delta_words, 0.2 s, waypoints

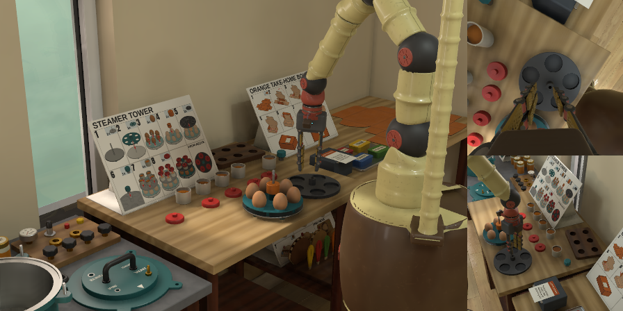R 250 846 2117, -1 100 -1, 97 1 -24, 37. Base. Camera 928, 0 36 93, 100 0 0

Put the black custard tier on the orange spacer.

R right 12 down 13 near 4 tipaway 0 B500500500
